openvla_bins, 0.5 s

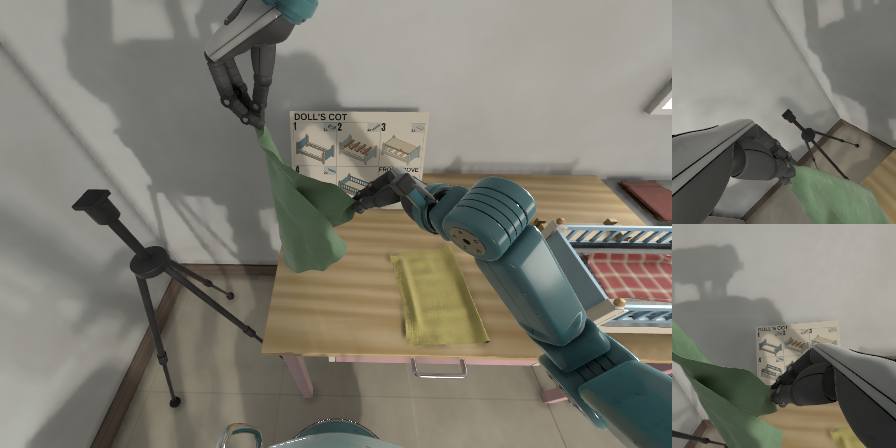R 42 -34 468, -71 29 64, 27 -73 63, 0, tips 17 46 125, 23 54 127, 5 46 124. L -107 -147 364, 0 66 75, 100 5 -5, 0, tips 16 -49 124, 23 -55 127, 5 -44 123. Base. Head 0 49. Camera 1420, 0 -66 -75

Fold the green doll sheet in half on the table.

146 109 104 119 156 76 0 128 128 128 128 128 128 128 128 128 118 142 135 128 129 129 0 128 128 128 128 128 128 128 128 128 128 128 128 128 128
